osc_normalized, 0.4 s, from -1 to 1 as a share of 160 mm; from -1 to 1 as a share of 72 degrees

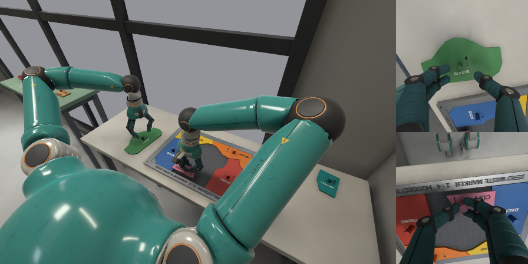R 354 -36 52, 0 7 -100, 5 100 7, 3, tips 0 -11 145, 12 11 146, -12 8 146. L 420 268 55, -3 1 -100, 94 -33 -3, 44, tips 0 31 146, 12 -30 147, -12 -30 147. Base. Camera 12 -283 597, 64 39 -66, 50 -86 -2

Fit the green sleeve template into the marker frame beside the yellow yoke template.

[0.000, 0.000, -0.003, 0.000, 0.000, 0.000, 1.00, 0.000, 0.000, 0.000, 0.000, 0.000, 0.000, 0.000, 0.000, 0.000, 0.001, 0.013, -0.008, 0.000, 0.000, 0.000, 0.34, 0.000, -0.016, 0.000, 0.000, 0.019, 0.000, 0.000, 0.011, 0.000, 0.000, 0.000, 0.000]
